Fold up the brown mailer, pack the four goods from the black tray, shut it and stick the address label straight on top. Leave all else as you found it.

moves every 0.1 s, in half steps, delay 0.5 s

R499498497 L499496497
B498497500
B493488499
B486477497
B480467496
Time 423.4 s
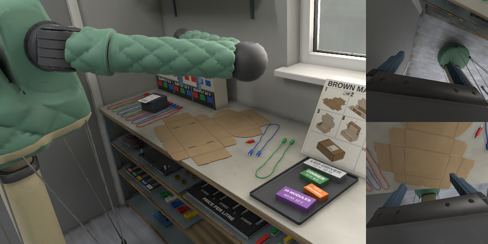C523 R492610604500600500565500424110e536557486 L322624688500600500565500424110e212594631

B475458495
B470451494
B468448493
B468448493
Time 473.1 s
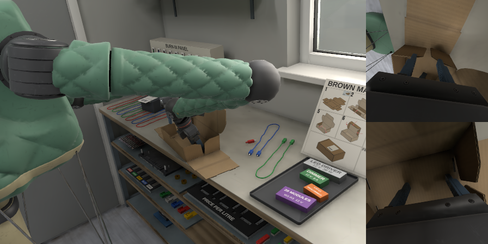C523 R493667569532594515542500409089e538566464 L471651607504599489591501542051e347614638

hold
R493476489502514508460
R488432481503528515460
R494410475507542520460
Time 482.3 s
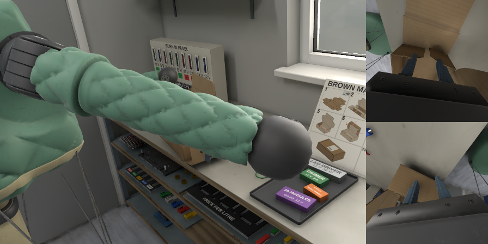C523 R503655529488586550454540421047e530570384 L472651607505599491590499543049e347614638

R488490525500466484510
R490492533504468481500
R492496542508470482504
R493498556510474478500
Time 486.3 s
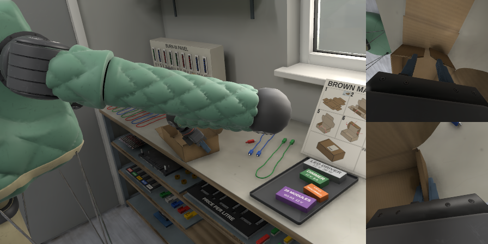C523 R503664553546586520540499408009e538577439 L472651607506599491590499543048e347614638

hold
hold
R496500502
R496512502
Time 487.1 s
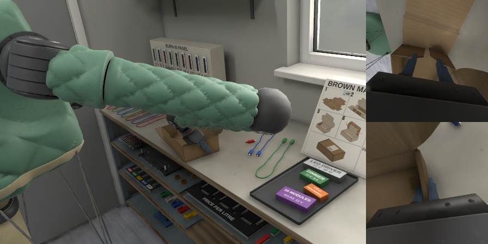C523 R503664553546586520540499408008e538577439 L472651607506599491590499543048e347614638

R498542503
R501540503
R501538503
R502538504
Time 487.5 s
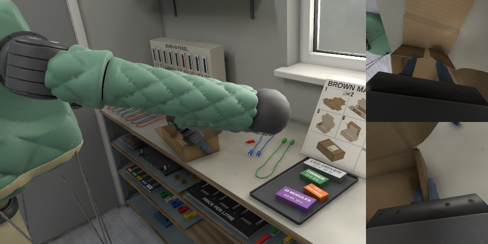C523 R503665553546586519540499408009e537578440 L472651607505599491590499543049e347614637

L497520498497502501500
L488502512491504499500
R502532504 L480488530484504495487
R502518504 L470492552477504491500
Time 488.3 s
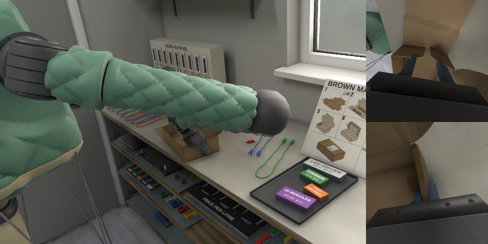C523 R502667553543589518540500408010e537578439 L470651609506599485591500541053e344614638

L532522426491500495508
L533508424500500500500
L528508433505500503540
L529506438510500503540
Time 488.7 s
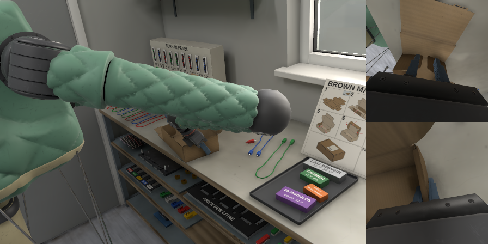C523 R502666553544588519541500409010e538578439 L467659615514593467591500540032e333616637

L531504444510500503540
L529500459506500501531
L520500474
hold
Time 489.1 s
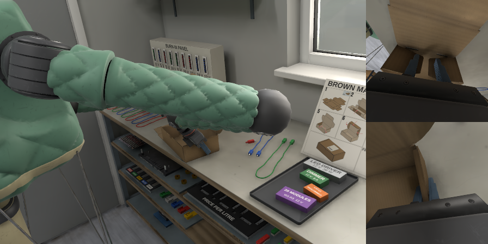C523 R502666553544588519541500409009e537578439 L474662601515592465591501541060e340622632

R499510502 L495498493
L477498489
L469498489
L485498503502500501500
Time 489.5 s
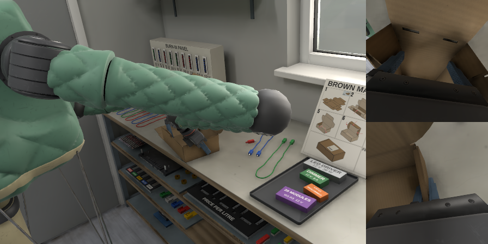C523 R502666553544588519540500408010e537578439 L479663592514594469591500541109e348624629

L498494524503500502490
L486492559505500503490e496476523
L470490587509500505460e480464535
L459492599515500506460
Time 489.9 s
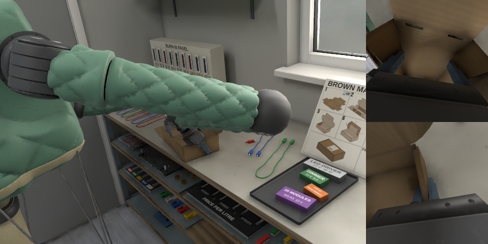C523 R502666554544588520541500409010e538578439 L476663590514594469591500541108e345625629

L457492598518500508460
L458494596520500509460
L456496595521500508460
L456502592519496507460
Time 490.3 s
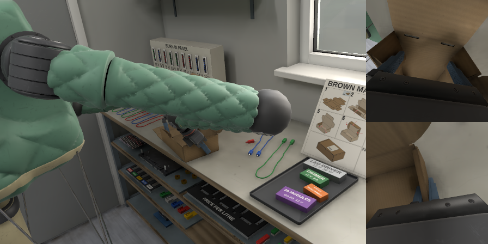C523 R502666554544588520541500409010e538578439 L473662601512596473591501541110e342620633

L456508595518492506479e472470521
L456510595518490506500e475470520
L462508582516492505500
L477504547510496503500
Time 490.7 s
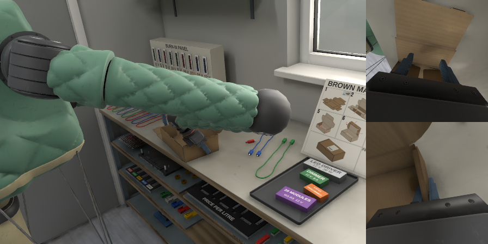C523 R502666554544588520541500409010e538578439 L464661622506599487591500541046e335612640

hold
hold
hold
hold
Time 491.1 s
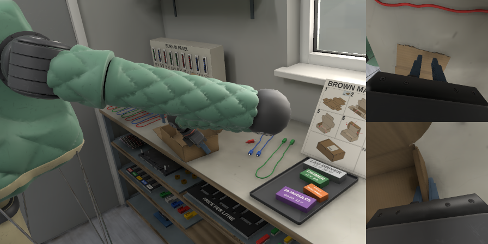C523 R502666554544588520541500409010e538578439 L455663643502600499588498547025e327606644

hold
hold
hold
L491512495503496499500
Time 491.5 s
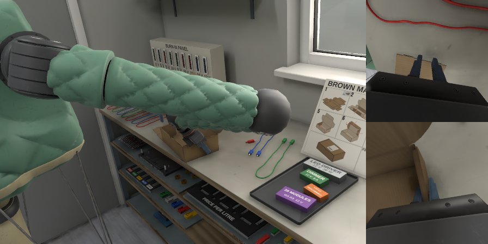C523 R502666554544588520541500409010e538578439 L454664644502600500588498547025e327605644

L486526492503494499500
L491524492
L499512495
L503504490
L505500487
L504498489499500502500
L503498490496500502500
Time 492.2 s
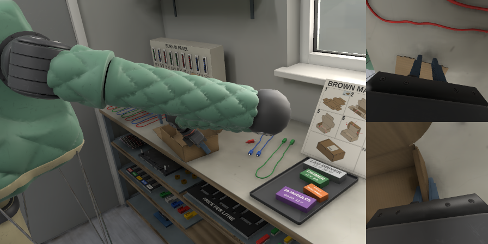C523 R502666554544588520541500409010e537578439 L452668643502600502587497549025e325607643

L503496490493500508500
L503492490491500516500
L502490489487498522500
L502488489483498525500
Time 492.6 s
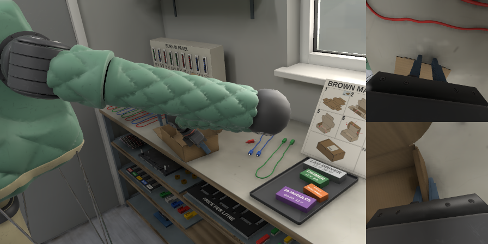C523 R502666554544588520541500409010e538578439 L453669643502600502587498549025e326607643

L502488489482500527500
L503490490483502525500
L504490489489506515500
L503490490494512503500
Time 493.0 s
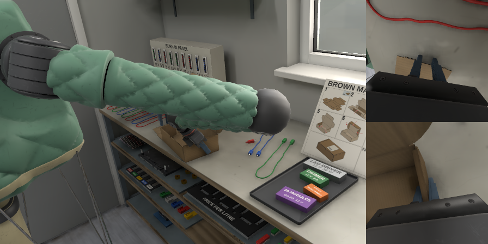C523 R502666554544588520541500409010e538578439 L453668643493600498587507549025e332608643

L506486490489512487500
L506480490483508474500e473498503
L507478483479506469500
L509476477476506470500
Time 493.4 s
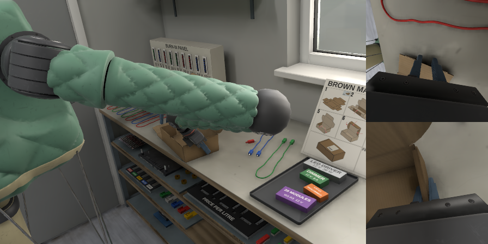C523 R502666554544588520541500409010e538578439 L453667642475596487584528546025e341607643

L512486468473506470500
L516496456473506470500
L519508444474510469500
L520514442477512468500
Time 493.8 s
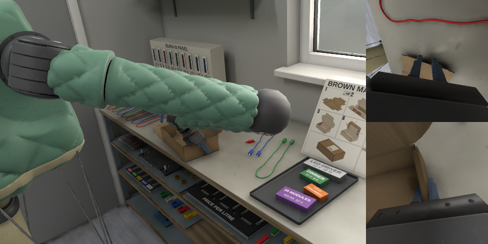C523 R502666554544588520541500409010e538578439 L453664642484597481590522538025e334606644

L516506456484516468500
L512502460490520469503
L503498467499524474500
L499494469505528475503
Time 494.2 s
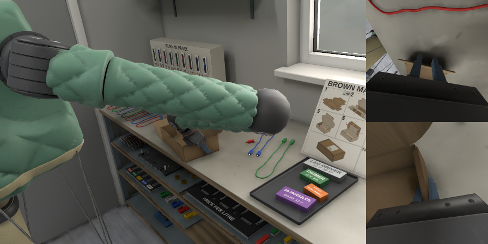C523 R502666553544588520541500409010e538578439 L456661637504594465594508532025e327610641

L500486472507530476500
L500480479509530477505
L499478481510530478500
L499478481513530478506
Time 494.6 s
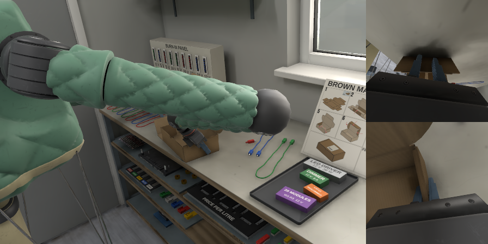C523 R502666553544588520541500409010e538578439 L459661631521587456597487522028e321613638

L500478479515530479500
L501478478516530481507
L502480476516532484500
L504482477515534486505
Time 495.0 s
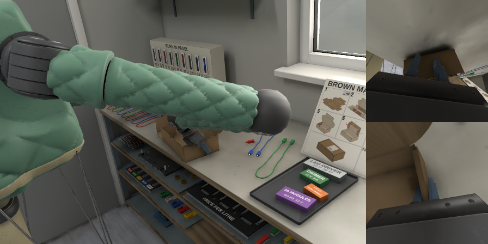C523 R502666553544588520541500409010e538578439 L459658626527586457595470500035e318612638

L505484475514534487500
L505486475515534490500
L507488476515534490500
L512490475512534488510
